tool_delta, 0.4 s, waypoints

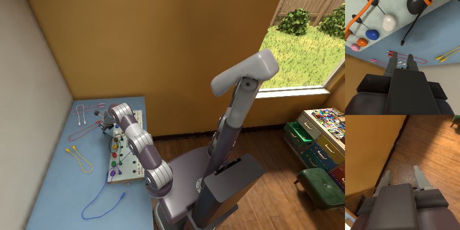R 499 783 845, 29 84 46, 71 13 -69, 60. L -432 938 788, -41 87 29, -56 1 -83, 28. Base. Camera 1043, 3 70 71, 100 -5 0

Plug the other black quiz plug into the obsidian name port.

R500501500500500500500 L506501581502494502500 B500500500
